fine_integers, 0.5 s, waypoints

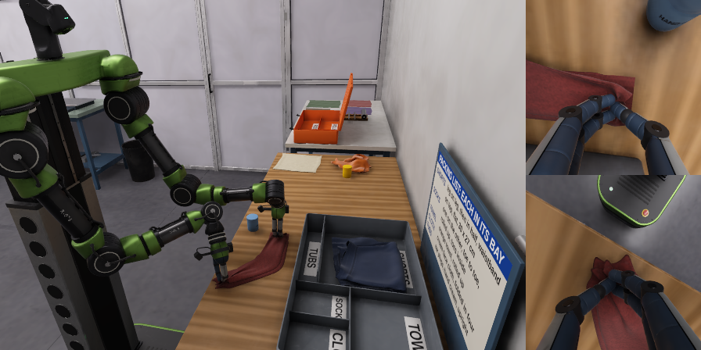R 445 44 23, -1 1 -100, -58 81 1, 0, tips 0 -5 145, 12 2 147, -12 3 147. L 589 335 24, 0 -5 -100, -2 100 -5, 0, tips 0 5 146, 12 -6 147, -12 -3 147. Base. Camera 840 -819 849, -23 88 -42, 97 24 -5
44479,4390,2260,9571,-29877,-224,0,0,-524,14488,1152,216,14698,-1151,346,14700,58910,33549,2354,237,-31374,863,0,0,455,14576,1152,-617,14699,-1152,-305,14651,0,0,0

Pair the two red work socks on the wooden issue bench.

44477,4350,2195,9567,-29872,-228,2775,0,-2485,14546,1152,2455,14673,-1152,2395,14667,58979,34032,2338,235,-31442,731,2558,0,2405,14508,1152,-2462,14625,-1152,-2231,14600,13,10,1
